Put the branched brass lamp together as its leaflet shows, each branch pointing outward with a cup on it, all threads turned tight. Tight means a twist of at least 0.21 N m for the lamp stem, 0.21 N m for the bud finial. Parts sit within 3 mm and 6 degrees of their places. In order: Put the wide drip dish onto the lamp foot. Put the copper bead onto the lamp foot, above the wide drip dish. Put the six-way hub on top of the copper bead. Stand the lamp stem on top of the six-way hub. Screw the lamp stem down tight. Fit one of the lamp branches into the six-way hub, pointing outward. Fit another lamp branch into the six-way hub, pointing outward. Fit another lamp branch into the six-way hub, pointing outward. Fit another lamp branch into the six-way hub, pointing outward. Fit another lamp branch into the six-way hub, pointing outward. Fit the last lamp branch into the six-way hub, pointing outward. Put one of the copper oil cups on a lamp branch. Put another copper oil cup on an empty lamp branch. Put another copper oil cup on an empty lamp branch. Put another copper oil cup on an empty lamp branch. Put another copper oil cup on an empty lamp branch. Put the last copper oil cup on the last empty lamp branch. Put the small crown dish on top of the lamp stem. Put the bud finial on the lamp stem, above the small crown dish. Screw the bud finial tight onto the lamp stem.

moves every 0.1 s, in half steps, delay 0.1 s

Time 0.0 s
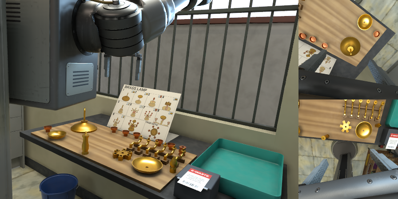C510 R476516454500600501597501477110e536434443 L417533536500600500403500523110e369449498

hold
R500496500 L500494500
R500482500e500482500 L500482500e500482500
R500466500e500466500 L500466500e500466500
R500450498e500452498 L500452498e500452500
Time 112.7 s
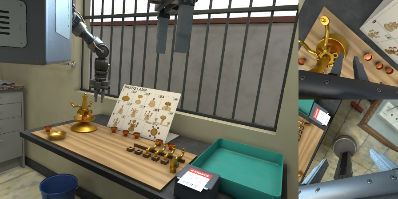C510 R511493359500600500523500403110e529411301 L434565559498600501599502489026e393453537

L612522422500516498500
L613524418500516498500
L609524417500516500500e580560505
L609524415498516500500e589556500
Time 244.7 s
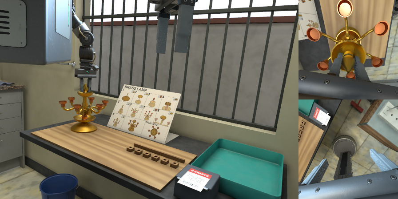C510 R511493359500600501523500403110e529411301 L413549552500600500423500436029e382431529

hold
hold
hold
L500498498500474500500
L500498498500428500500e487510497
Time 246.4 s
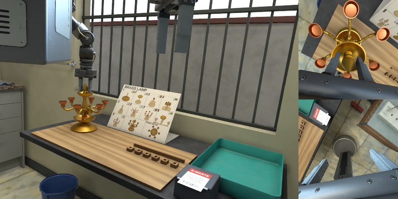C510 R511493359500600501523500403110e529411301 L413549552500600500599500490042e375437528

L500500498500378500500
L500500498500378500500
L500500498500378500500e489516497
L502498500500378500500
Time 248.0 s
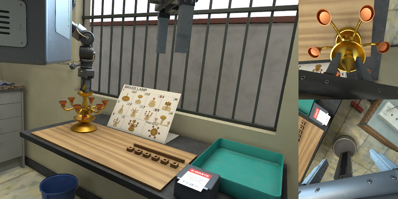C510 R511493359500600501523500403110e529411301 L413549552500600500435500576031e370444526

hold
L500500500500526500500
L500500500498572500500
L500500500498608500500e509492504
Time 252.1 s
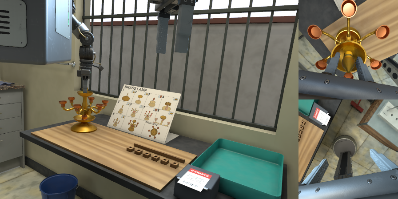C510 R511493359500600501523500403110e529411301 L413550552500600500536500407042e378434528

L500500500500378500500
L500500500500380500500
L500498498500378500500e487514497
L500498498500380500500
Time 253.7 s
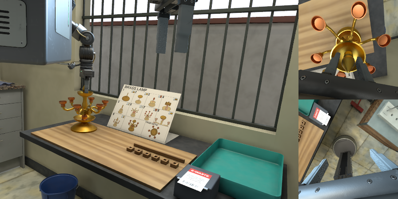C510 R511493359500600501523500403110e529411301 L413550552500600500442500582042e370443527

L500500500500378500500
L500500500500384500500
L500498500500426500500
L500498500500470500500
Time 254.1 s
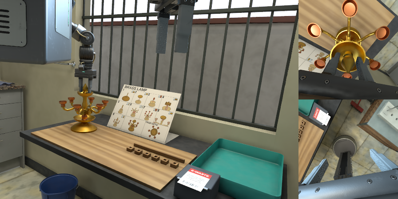C510 R511493359500600501523500403110e529411301 L413550552500600500401500515042e369446526

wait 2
L500500500500500500460
L500500500500500500460
L500500500500500500460
L500500500500500500464
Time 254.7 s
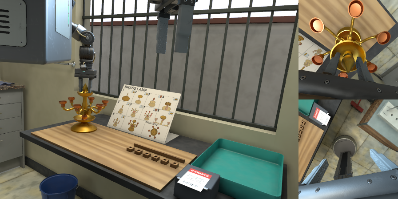C510 R511493359500600501523500403110e529411301 L413549552500600500400500509036e369446526

hold
hold
L500500500500508500500
L500500500500548500500e500500500
L500500498500592500500
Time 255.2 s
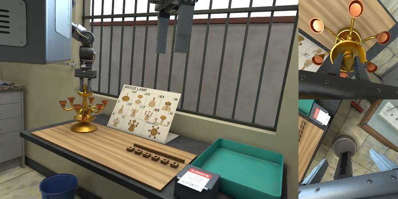C510 R511493359500600501523500403110e529411301 L413549552500600500401500511029e369446526

L500500498500618500500
L500500498500622500500e507490502
L500500498500622500500
L500500500500624500500
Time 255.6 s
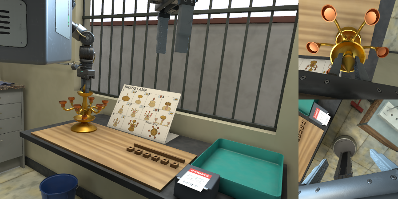C510 R511493359500600501523500403110e529411301 L413549552500600500432500573029e370444526

L500500500500622500500
L498500500500624500500e511490503
L498500500500624500500
L498500500500624500500
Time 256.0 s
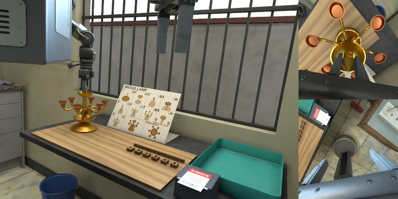C510 R511493359500600501523500403110e529411301 L413550552500600500511500599029e372442527

L498500500500624500500e511488503
L498500500500622500500
L498500500500622500500e507494502
L498500500500622500500
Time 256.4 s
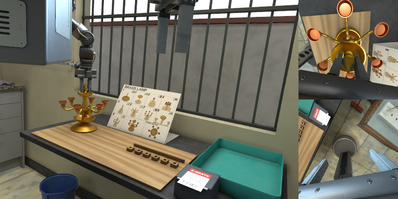C510 R511493359500600501523500403110e529411301 L413550552500600500582500557029e374439528

L498500500500624500500
L500500502500624500500
L500500502500624500500e509490502
L500500502500622500500
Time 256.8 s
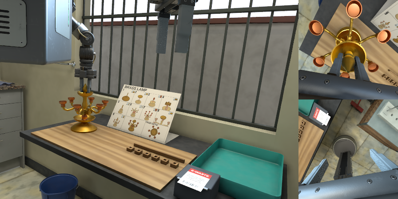C510 R511493359500600501523500403110e529411301 L413550552500600500597500475029e376437528

L500500502500622500500
L500500502500624500500
L500500500500622500500e509490502
L500500500500620500500
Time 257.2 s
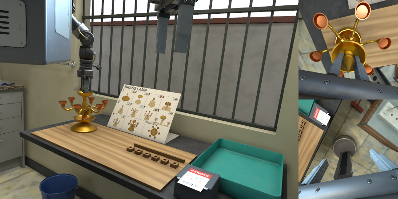C510 R511493359500600501523500403110e529411301 L413550552500600500545500411029e378435529

L500500500500602500500
L500500500500576500500
L500500500500556500500
L500500500500542500500
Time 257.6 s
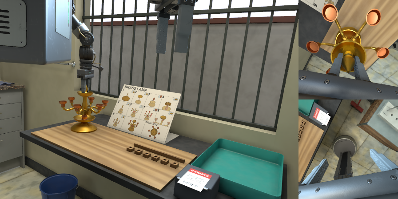C510 R511493359500600501523500403110e529411301 L413550552500600500477500403029e380433529

L502500500500524500500
hold
L500500500500504500500
hold
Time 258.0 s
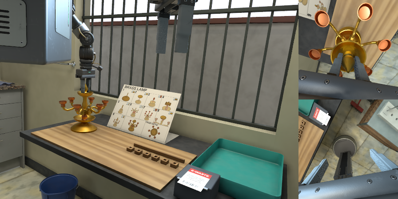C510 R511493359500600501523500403110e529411301 L413550552500600500460500408029e380432529

hold
L500500500500502500531
hold
hold
hold
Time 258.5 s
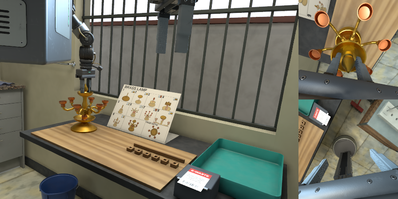C510 R511493359500600501523500403110e529411301 L413550552500600500459500409045e380432529

hold
hold
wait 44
L500492500
L500476500
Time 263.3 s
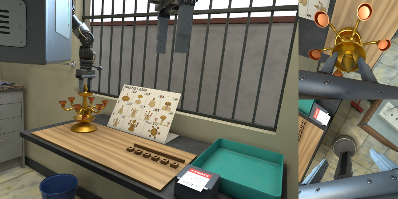C510 R511493359500600501523500403110e529411301 L413550552500600500459500409053e380432529

L500458500e484478485
L500446498e481472480
L500436498
L500430498
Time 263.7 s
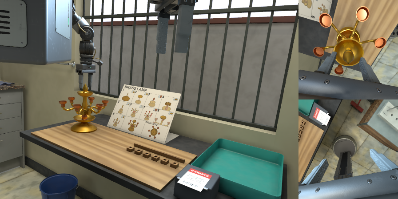C510 R511493359500600500523500403110e529411301 L413541552500600500459500409060e378428527

L504436493
L513450478
L528464456
L543472432
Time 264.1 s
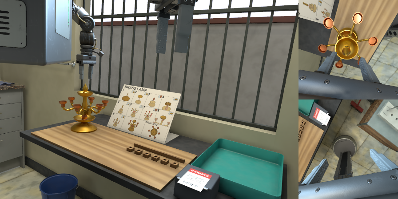C510 R511493359500600501523500403110e529411301 L415529549500600501459500409060e375420522

L551476417
L551480417
L544486427
L536496439e512512514
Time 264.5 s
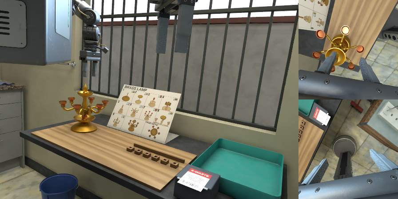C510 R511493359500600501523500403110e529411301 L424525534500600501459501409060e376418521

L525508459
L515516478
L504518493
hold
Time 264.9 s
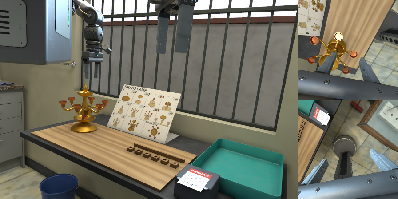C510 R511493359500600501523500403110e529411301 L429526526500600500459500409060e379420524

hold
hold
hold
hold
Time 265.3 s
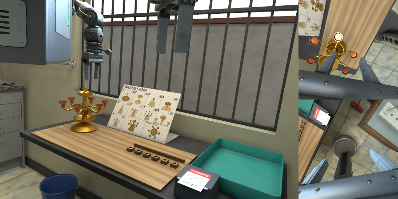C510 R511493359500600501523500403110e529411301 L429527526500600500459500409060e379421524

L500500500
hold
hold
hold
hold
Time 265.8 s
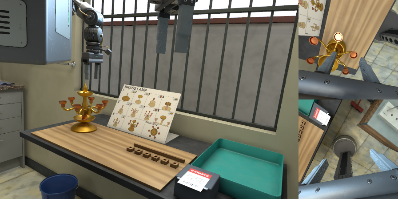C510 R511493359500600501523500403110e529411301 L429527526500600500459500409060e379421524

hold
hold
hold
hold
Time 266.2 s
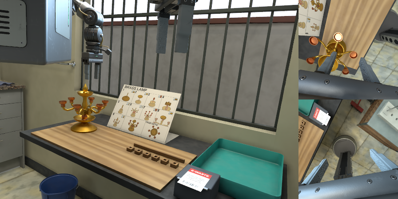C510 R511493359500600501523500403110e529411301 L429527526500600500459500409060e379421524

done
